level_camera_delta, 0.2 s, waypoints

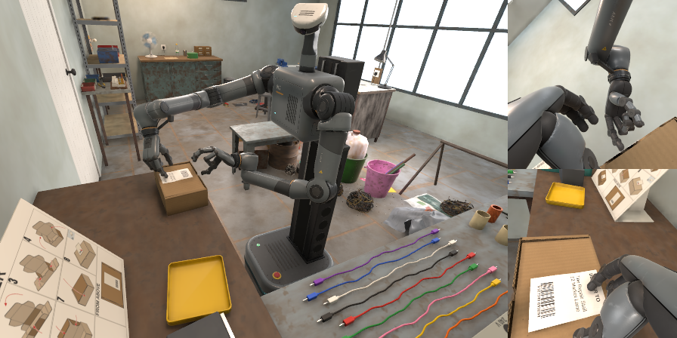R -320 516 886, 37 91 17, -13 23 -96, 35, tips 17 13 124, 27 85 125, 6 44 75, -13 40 66. L -197 507 911, -82 38 -43, 34 92 18, 63, tips 20 -1 121, 27 -80 125, 6 -80 124, -13 -40 66. Base. Camera 614, 2 49 87, 100 -4 0

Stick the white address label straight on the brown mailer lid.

R514497506502500500504t500500500i501506499m500500499r500500500 L515496497500500500489t497488502i500500500r500500500 B500500501
